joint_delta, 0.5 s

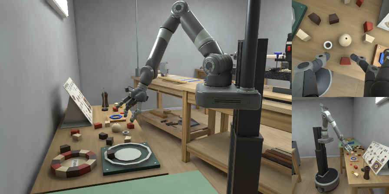R joints 44 37 38 133 11 -3 22, 541 17 968, 38 27 -88, 67 -74 6, 63, tips 0 -44 176, 30 124 157, 0 42 178, -30 124 157. Torso joints 876. Base. Camera 156 1220 1366, 22 -95 -22, -97 -22 -2

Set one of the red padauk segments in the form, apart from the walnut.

R534550481469456514455501t500500500i500500500m500500500r500500500 B500500500
